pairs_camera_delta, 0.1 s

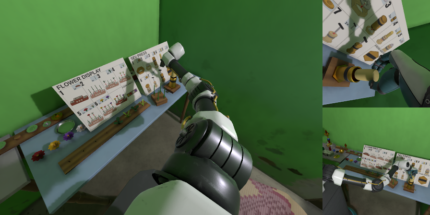R 97 -288 868, 38 43 82, -47 -67 57, 27, tips 15 25 124, 24 67 125, 6 68 125, -10 42 57, -22 42 52. Base. Head -56 47. Camera 645, 4 -66 -75

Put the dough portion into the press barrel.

position x=-1 y=+9 z=+11 rotation rx=-0.1 ry=+0.0 rz=+0.0 grip=-15 thumb thumb_x=+0 thumb_y=+6 thumb_z=-1 index index_x=+0 index_y=-3 index_z=-1 middle middle_x=+0 middle_y=-2 middle_z=-1 ring ring_x=+0 ring_y=-1 ring_z=+0 little little_x=+0 little_y=+0 little_z=+0 | base forward=+0 left=+0 turn_left=+0.0
